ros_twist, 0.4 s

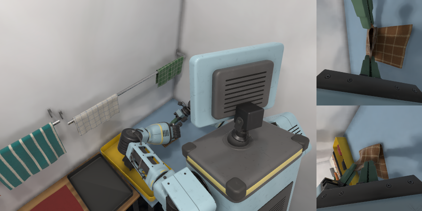R 564 -90 74, 14 71 -69, 11 -70 -70, 2. L 538 0 74, 64 -5 -77, -77 6 -64, 2. Base. Camera -122 456 1099, 60 -39 -70, -52 -85 2

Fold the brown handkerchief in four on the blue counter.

right_twist: {linear: {x: -0.053, y: -0.011, z: -0.040}, angular: {x: 0.00, y: 0.00, z: 0.00}}
right_gripper: {position: 0.003}
left_twist: {linear: {x: -0.050, y: -0.008, z: -0.036}, angular: {x: 0.00, y: 0.00, z: 0.00}}
left_gripper: {position: 0.004}
cmd_vel: {linear: {x: 0.000, y: 0.000}, angular: {z: 0.000}}
